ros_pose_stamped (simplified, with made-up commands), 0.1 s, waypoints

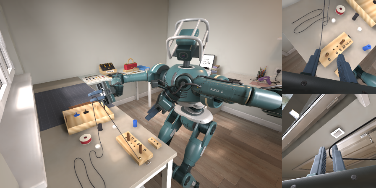R 628 -32 359, 84 50 21, -7 47 -88, 14. L 442 127 272, 40 -51 -77, -78 -62 1, 38. Base. Camera 789 539 604, -55 -74 -39, -80 60 -3
right_pose: {position: {x: 0.6276, y: -0.0323, z: 0.3586}, orientation: {x: -0.464, y: 0.425, z: -0.220, w: 0.745}}
right_gripper: {position: 0.0144}
left_pose: {position: {x: 0.4418, y: 0.1269, z: 0.2725}, orientation: {x: 0.847, y: -0.406, z: 0.307, w: 0.151}}
left_gripper: {position: 0.0377}
base: {forward: 0.0000, left: 0.0000, turn_left: 0.000}

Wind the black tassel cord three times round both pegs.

right_pose: {position: {x: 0.6395, y: -0.0663, z: 0.4386}, orientation: {x: -0.467, y: 0.424, z: -0.222, w: 0.744}}
left_pose: {position: {x: 0.4855, y: 0.0687, z: 0.3325}, orientation: {x: 0.852, y: -0.398, z: 0.306, w: 0.148}}
base: {forward: -0.0002, left: -0.0002, turn_left: 0.000}
